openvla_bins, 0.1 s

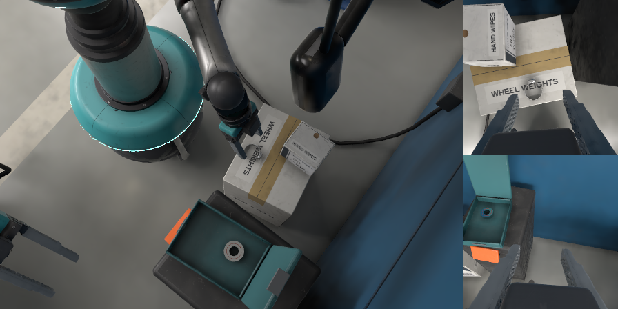R -276 188 715, 62 55 56, -53 82 -22, 52. L 42 -27 1030, 23 40 89, -56 80 -21, 56. Camera 1473, 0 -25 -97

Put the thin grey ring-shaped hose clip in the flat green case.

128 128 128 128 128 128 167 127 126 144 128 128 128 178
